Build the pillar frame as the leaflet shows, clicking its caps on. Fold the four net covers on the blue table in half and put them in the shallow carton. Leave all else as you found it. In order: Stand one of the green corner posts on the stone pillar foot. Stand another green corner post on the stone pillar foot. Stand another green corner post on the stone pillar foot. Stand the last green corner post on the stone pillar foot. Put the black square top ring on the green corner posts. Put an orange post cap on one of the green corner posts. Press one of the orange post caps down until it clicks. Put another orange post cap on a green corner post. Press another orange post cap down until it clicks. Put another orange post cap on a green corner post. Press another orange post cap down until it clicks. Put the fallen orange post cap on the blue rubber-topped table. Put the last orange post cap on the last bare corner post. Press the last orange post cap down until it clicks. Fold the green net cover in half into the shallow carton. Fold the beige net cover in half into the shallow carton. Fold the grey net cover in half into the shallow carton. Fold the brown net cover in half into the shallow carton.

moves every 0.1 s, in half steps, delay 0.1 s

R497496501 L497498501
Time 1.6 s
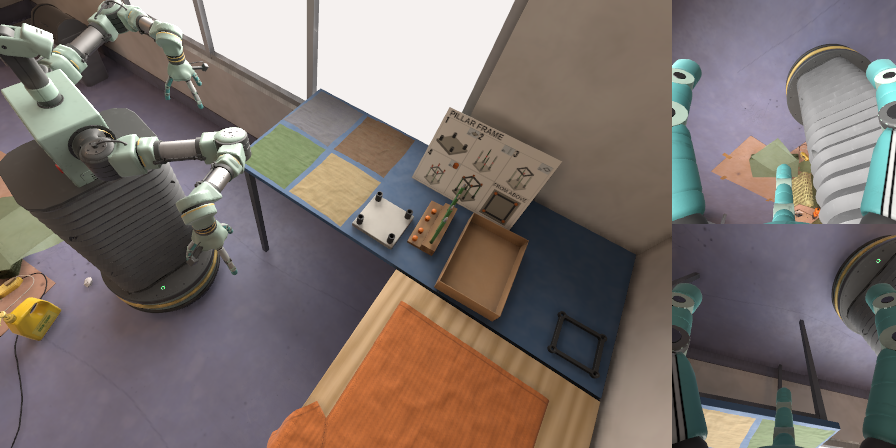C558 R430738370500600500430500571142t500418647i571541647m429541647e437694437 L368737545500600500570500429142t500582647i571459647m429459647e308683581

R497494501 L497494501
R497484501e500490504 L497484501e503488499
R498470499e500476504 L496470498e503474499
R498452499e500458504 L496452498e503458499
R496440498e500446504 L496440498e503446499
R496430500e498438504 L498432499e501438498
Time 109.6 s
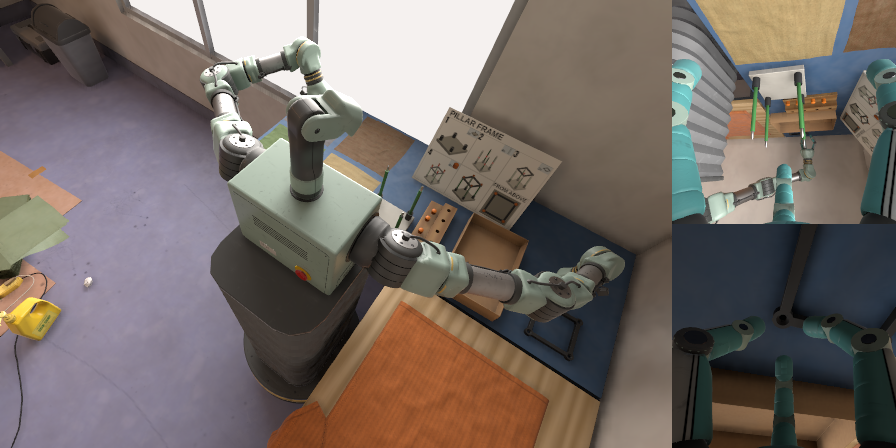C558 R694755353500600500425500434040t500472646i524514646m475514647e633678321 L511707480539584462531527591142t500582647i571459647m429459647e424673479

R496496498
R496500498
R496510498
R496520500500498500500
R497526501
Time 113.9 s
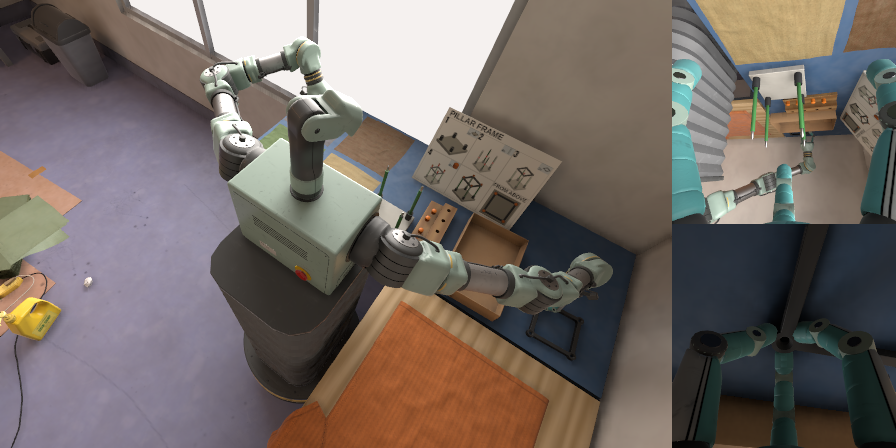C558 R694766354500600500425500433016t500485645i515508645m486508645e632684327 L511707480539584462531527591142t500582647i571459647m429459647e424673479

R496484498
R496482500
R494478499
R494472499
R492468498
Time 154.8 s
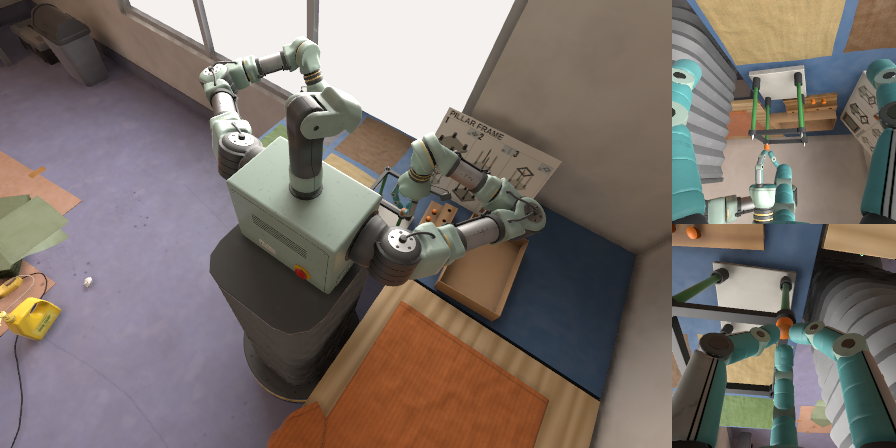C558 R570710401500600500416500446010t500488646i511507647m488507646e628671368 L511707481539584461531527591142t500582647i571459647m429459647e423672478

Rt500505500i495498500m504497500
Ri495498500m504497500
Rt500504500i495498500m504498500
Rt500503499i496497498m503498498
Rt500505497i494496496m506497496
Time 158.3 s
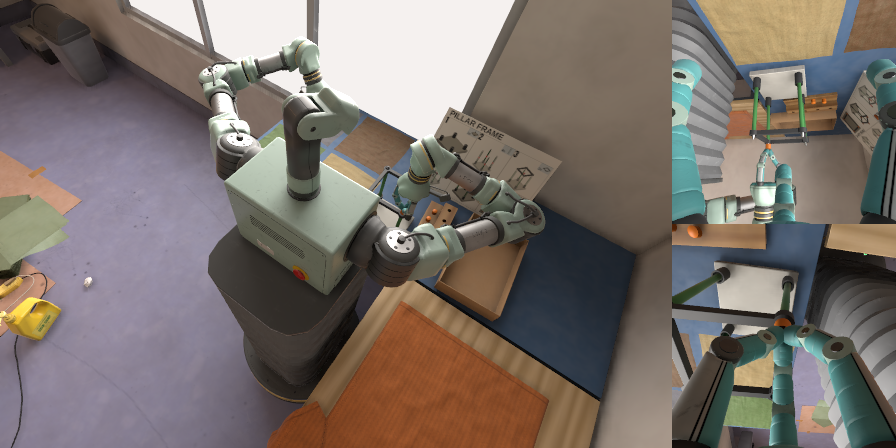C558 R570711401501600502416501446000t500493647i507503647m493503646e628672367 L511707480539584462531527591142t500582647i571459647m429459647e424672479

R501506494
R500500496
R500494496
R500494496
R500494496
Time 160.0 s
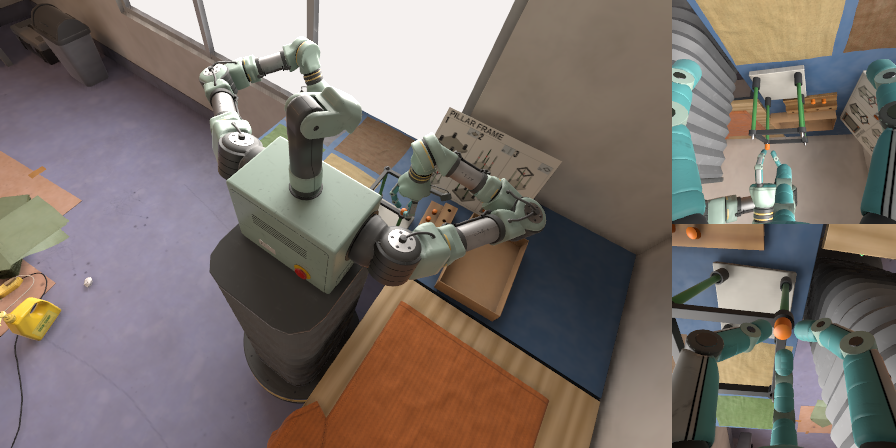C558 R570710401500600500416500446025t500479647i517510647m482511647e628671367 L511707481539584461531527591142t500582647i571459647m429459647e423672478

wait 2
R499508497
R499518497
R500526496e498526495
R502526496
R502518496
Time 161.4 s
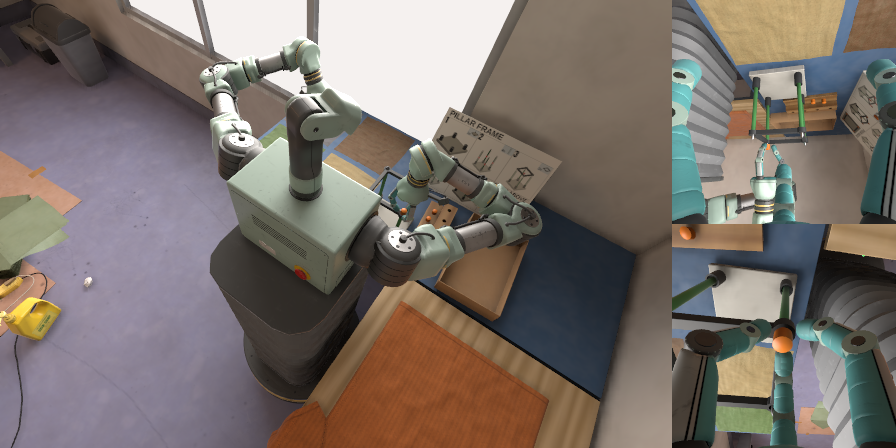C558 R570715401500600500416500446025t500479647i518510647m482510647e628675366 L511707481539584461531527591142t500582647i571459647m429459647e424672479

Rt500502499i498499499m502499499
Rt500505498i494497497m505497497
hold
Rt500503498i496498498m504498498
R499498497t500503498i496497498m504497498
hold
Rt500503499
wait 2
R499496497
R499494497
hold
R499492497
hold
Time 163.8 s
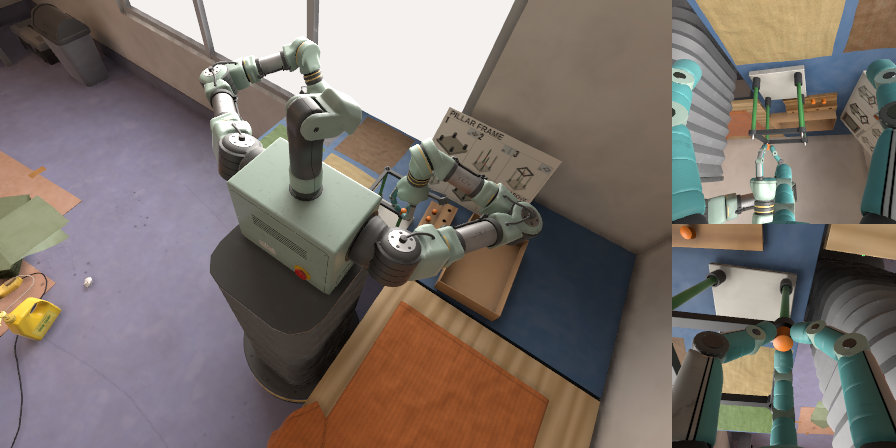C558 R570715401500600500416500446017t500483647i513508647m485508647e628675367 L511707481539584461531527591142t500582647i571459647m429459647e423672479

Rt500496500i505503500m497502500
Rt500497500
hold
Rm499501500
Ri501500500
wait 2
R499486497
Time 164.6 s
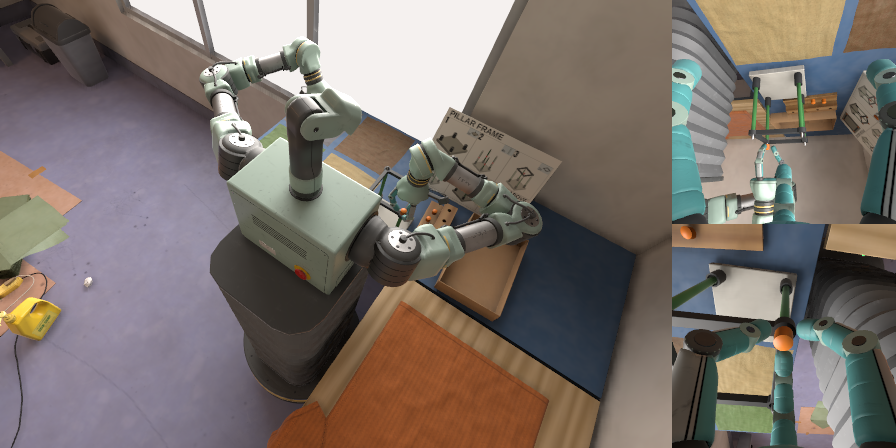C558 R570715401500600500416500446027t500478647i519511647m481511647e628674367 L511707481539584461531527591142t500582647i571459647m429459647e424672479

R499472497
R501460498
R504458500
R533470515500502500500
R564482534
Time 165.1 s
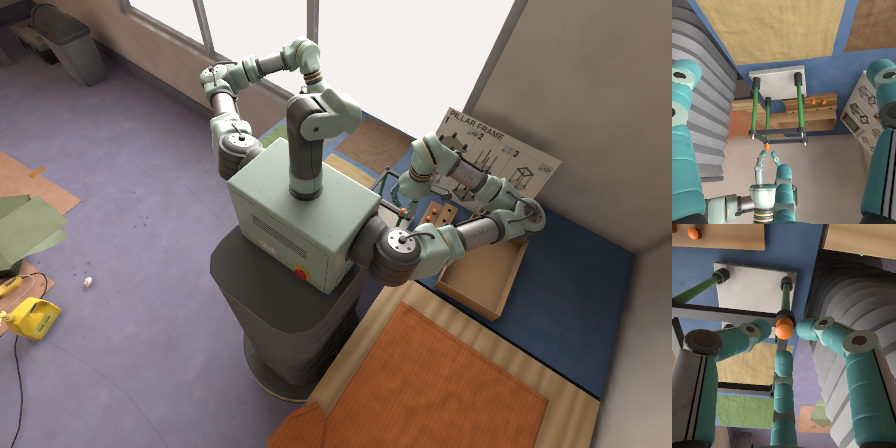C558 R570709401500600500416501446027t500478647i519511647m481511647e628671368 L511707481539584461531527591142t500582647i571459647m429459647e424672479

R590492548500504500500
R601496556500504500500
R604498555
R603498557501504498500
R601498556501504498500
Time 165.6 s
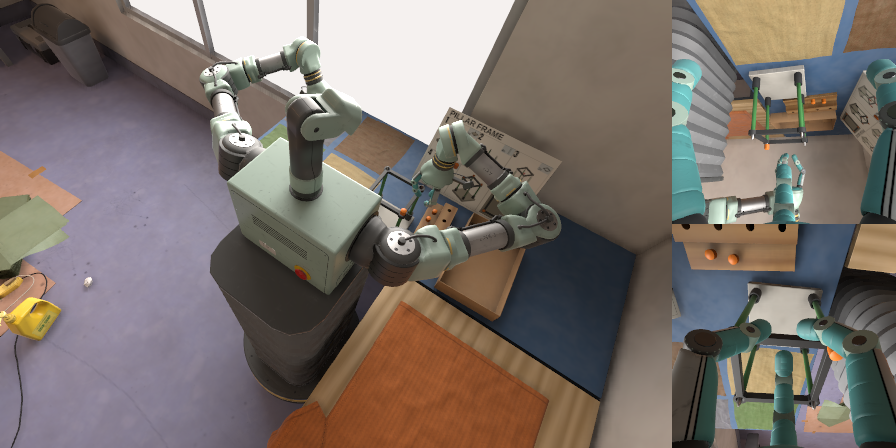C558 R588708412500600499414500448027t500478647i519511647m481511647e631666360 L511707481539584462531527591142t500582647i571459647m429459647e424672479

R601496556501506498500
R601496556
R597502552503504499500
R574532535
R545568513
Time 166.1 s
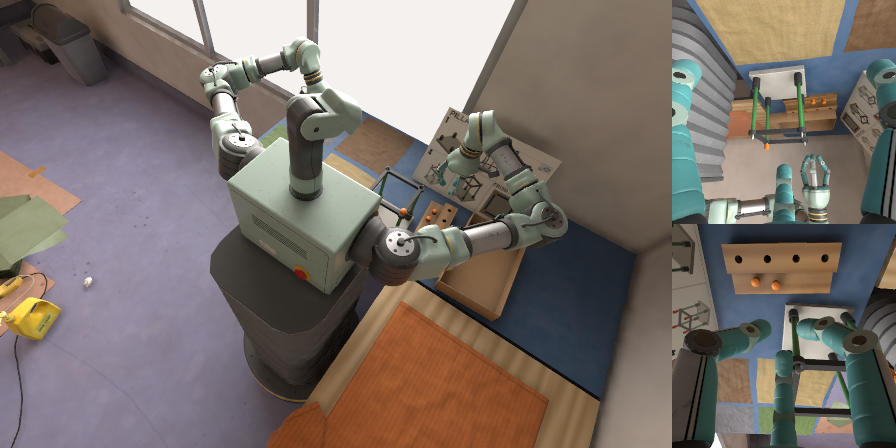C558 R609708424500600500413500451027t500478647i519511647m481511647e632662358 L511707481539584462531527591142t500582647i571459647m429459647e423672478

R520596497e498566492
R506604494e494574494
R500604496
R499602497
R499602497
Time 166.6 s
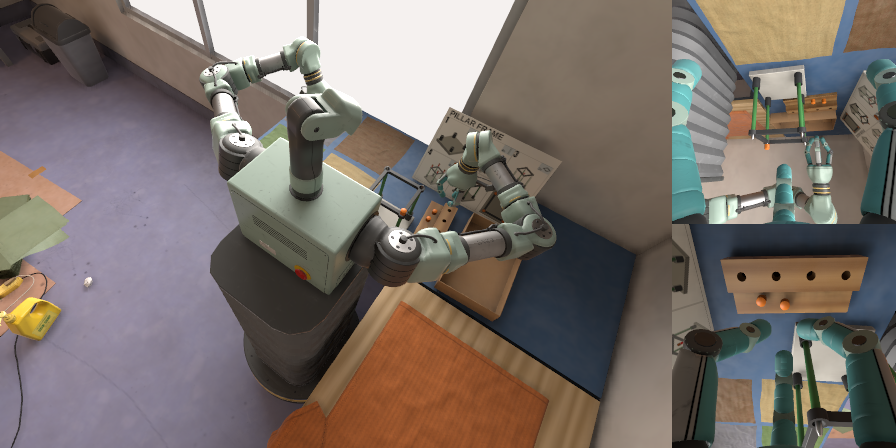C558 R613727424500600500413500451027t500478647i519511647m481511647e631673356 L511707480539584462531527591142t500582647i571459647m429459647e423672478

R499602497
R499602497
R498598499
R492576502
R483550507
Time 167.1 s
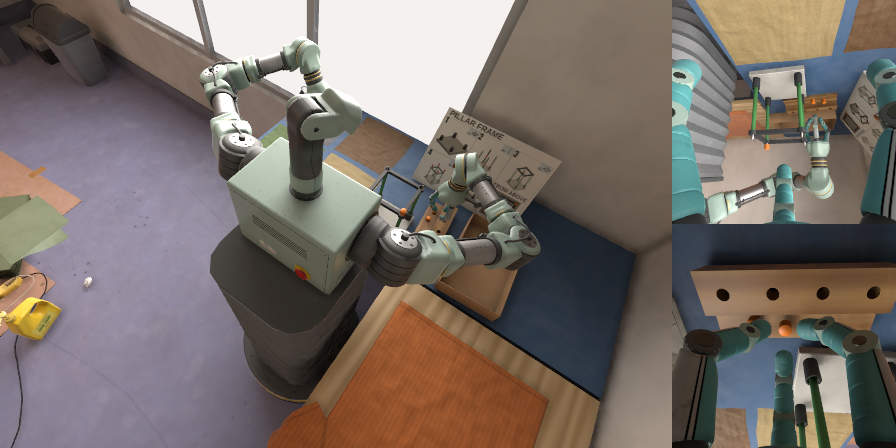C558 R613748424500600500413500451027t500478647i519511647m481511647e629685355 L511707481539584462531527591142t500582647i571459647m429459647e423672478

R478528511
R476518512
R476516512
R476514512
R482510508
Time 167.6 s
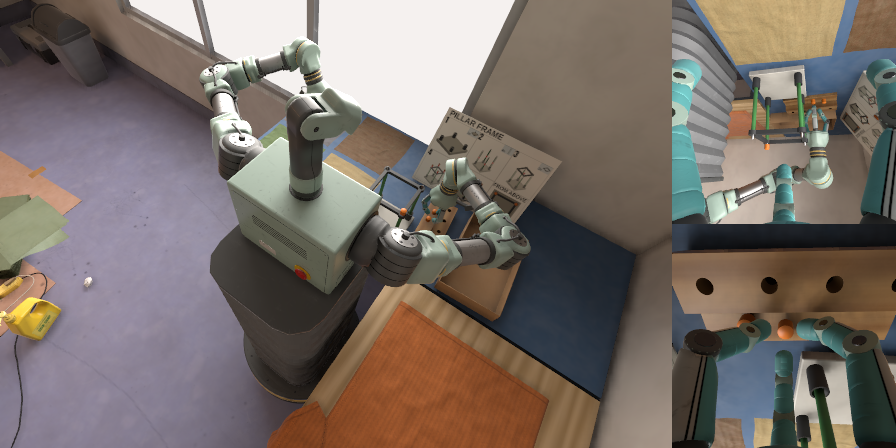C558 R609755427500600500413501451027t500478647i519511647m481511647e626690358 L511707481539584461531527591142t500582647i571459647m429459647e423672478

hold
hold
hold
R500506496500502500500
R502516496
R502522496
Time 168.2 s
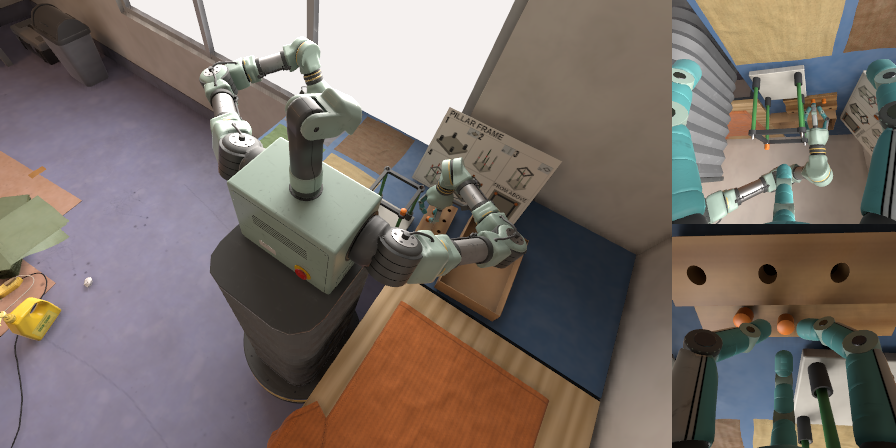C558 R607757428500600500412501452027t500478647i519511647m481511647e625692360 L511707481539584461531527591142t500582647i571459647m429459647e423672479

R500524496
R499524497
R499524497500500500500
hold
R500508496
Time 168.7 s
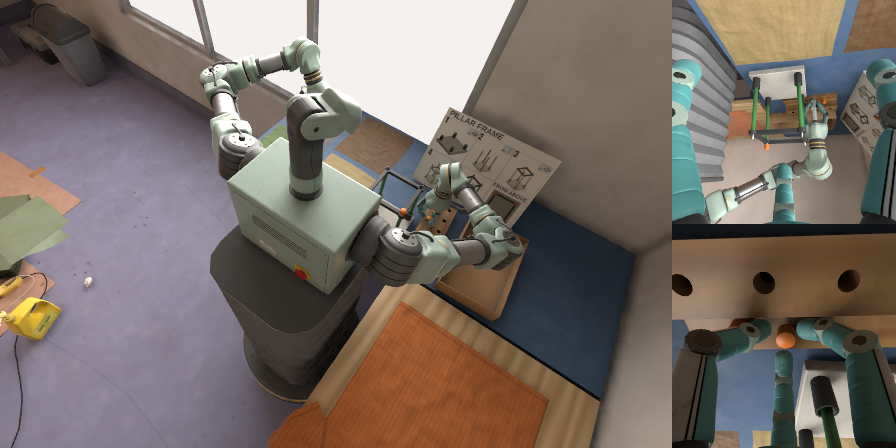C558 R607762428500600500412500452027t500478647i519511647m481511647e624695359 L511707481539584461531527591142t500582647i571459647m429459647e423672479

hold
hold
Rt500505500i495498500m505498500
hold
Rt500505500i495497500m505497500
Rt500505500i495497500m505497500
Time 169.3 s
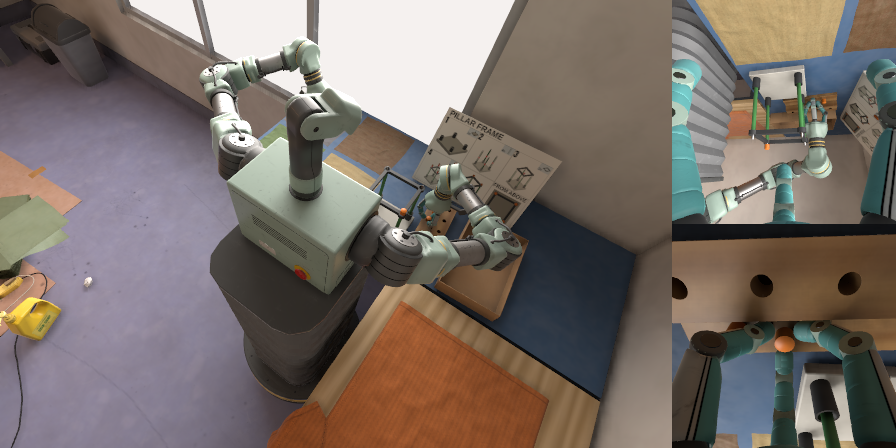C558 R607763428500600500412500452019t500483647i515509647m485509647e624695359 L511707481539584462531527591142t500582647i571459647m429459647e423672479

Rt500503499i497498498m503498498
Rt500505497i493496496m507496496
hold
Rt500505498i493496497m507496497
hold
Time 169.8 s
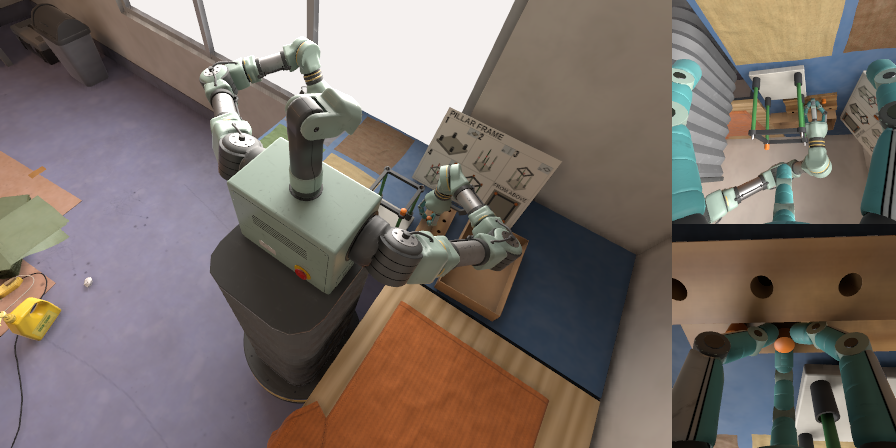C558 R607763428500600500412500452013t500486646i513507646m487508646e624695359 L511707481539584461531527591142t500582647i571459647m429459647e423672479

hold
R498490499
R498482499
R498476499
R499474497
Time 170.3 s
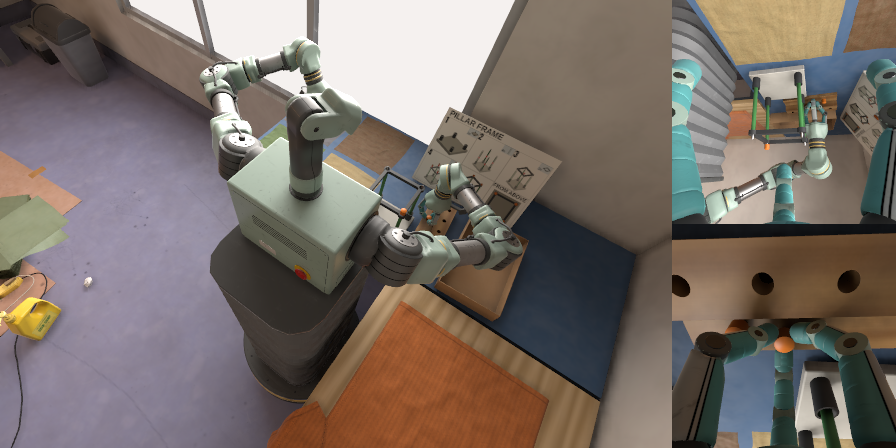C558 R607761428500600500412500452013t500486646i513507646m487507646e624695359 L511707481539584461531527591142t500582647i571459647m429459647e423672478

R501474498
R501474498
hold
hold
hold
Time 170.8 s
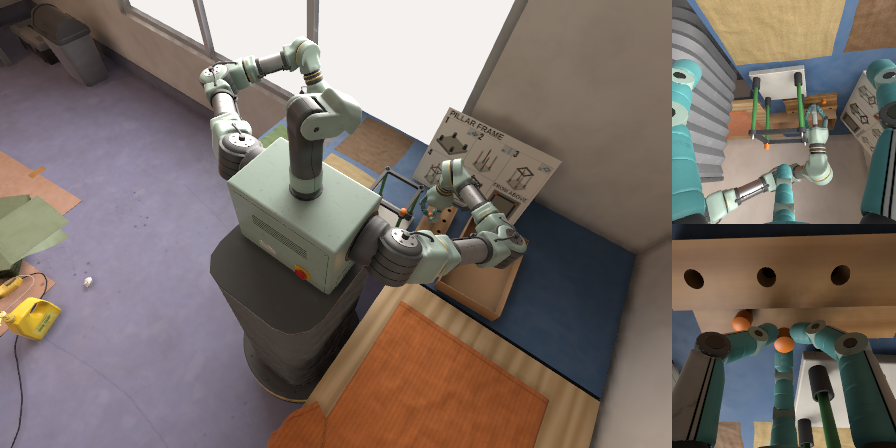C558 R607757428500600500412500452013t500486646i513507646m487507646e625692359 L511707481539584461531527591142t500582647i571459647m429459647e423672478

hold
R512486490
R523474483
R533464477
R533458477
R525436484
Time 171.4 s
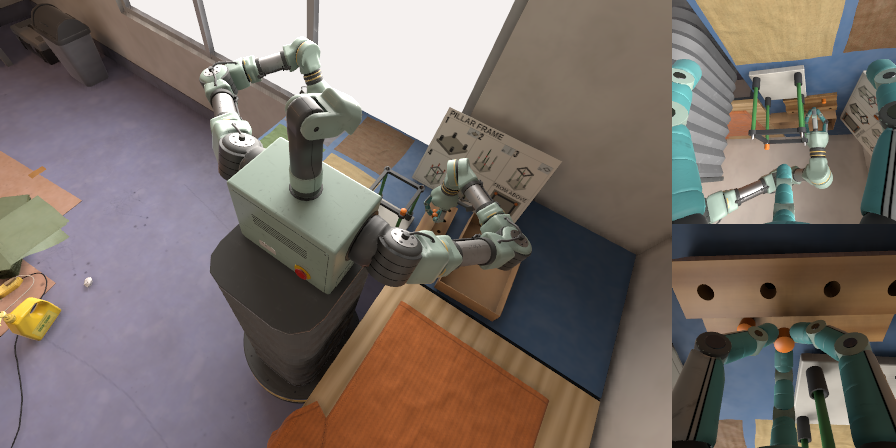C558 R611754425500600500412500452013t500486646i513507646m487507646e627690357 L511707481539584461531527591142t500582647i571459647m429459647e423672479

R512412490
R505390496
R499384497
R498382499
R498382499
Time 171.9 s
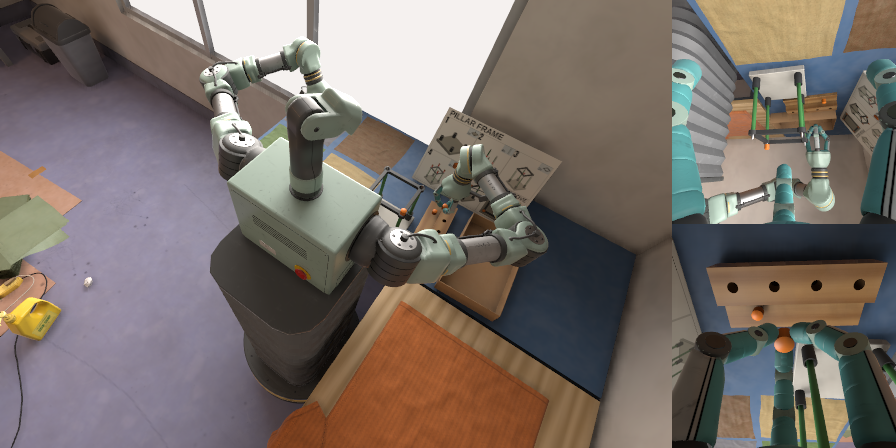C558 R613735424500600500412501452013t500486646i513507646m487507646e630680355 L511707481539584461531527591142t500582647i571459647m429459647e423672478

R499382497
R498384499
R491394504
R482410513
R470442514
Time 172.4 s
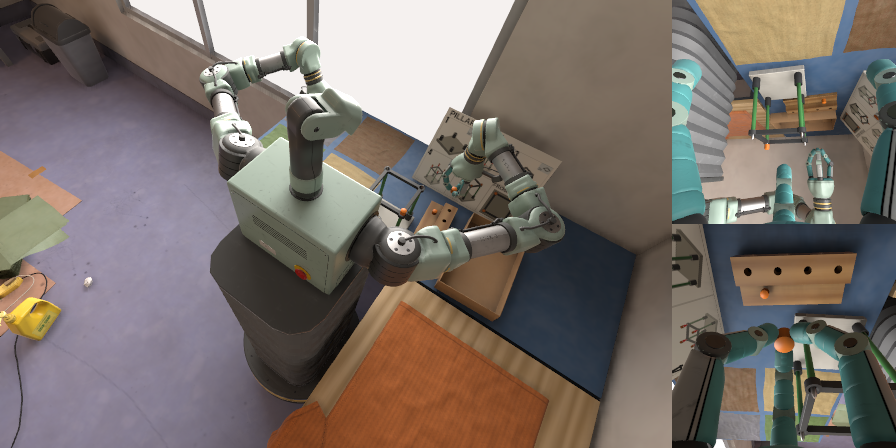C558 R613712425500600500412501452013t500486646i513507646m487507646e632665357 L511707480539584461531527591142t500582647i571459647m429459647e423672479

R459470510i493498497m507497497
R440492507e486508538
R423500504e484516543
R411502505e479522548
R410502504499500502500
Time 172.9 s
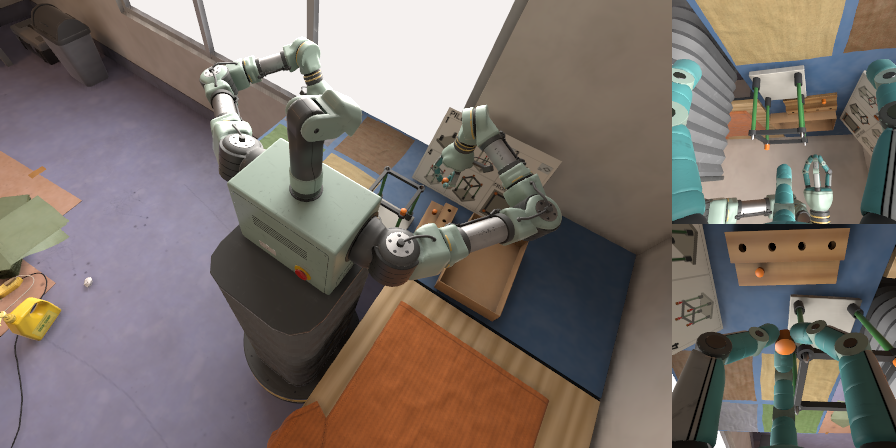C558 R602708427501600500412501452013t500486646i513508646m487507646e630662363 L511707480539584461531527591142t500582647i571459647m429459647e423673479

R421500503
R437504503
R463502501
R482498500
hold
